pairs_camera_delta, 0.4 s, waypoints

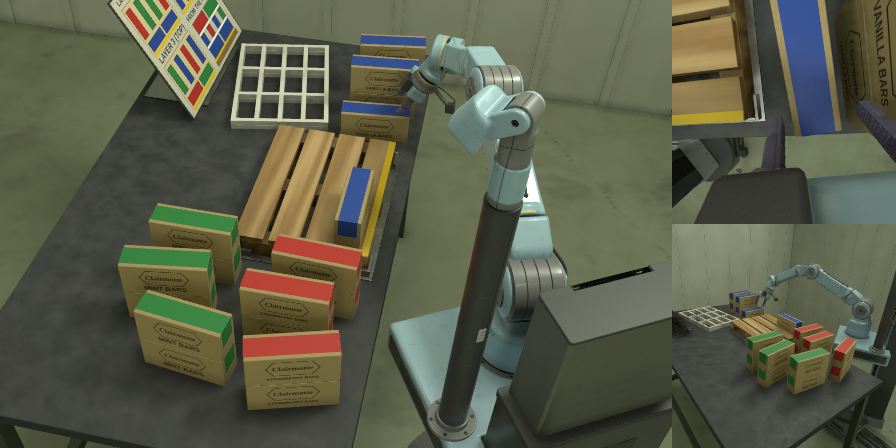R 163 -288 2038, -51 57 64, 9 -70 71, 72. Base. Camera 2072, 3 -70 -71

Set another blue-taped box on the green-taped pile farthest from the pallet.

position x=-4 y=+34 z=+43 rotation rx=-0.1 ry=+0.0 rz=+0.0 | base forward=+0 left=+0 turn_left=+0.0
